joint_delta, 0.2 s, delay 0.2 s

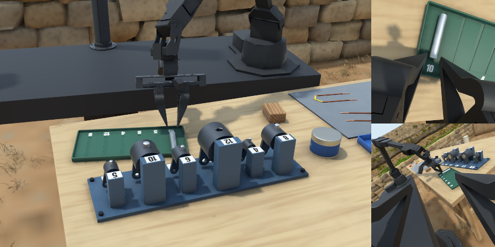R joints 4 -24 163 106 70 51, 262 -272 197, 36 93 -8, 91 -36 -20, 66. L joints 51 27 94 -19 46 -124, 409 116 36, 34 -4 -94, -12 -99 0, 20. Camera 1215 -41 480, -86 20 -48, 22 97 1

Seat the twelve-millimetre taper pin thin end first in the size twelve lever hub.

L498518504494480506500
